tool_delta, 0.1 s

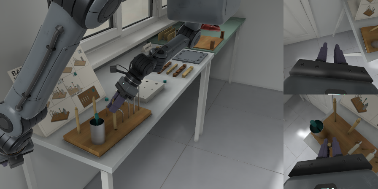R -118 551 940, -59 77 -24, -37 0 93, 15. L -362 506 592, -39 77 51, 80 0 60, 25. Base. Camera 1483, 0 46 89, 100 0 0

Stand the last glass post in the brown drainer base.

R498500500500500500485 L500500500500500500501
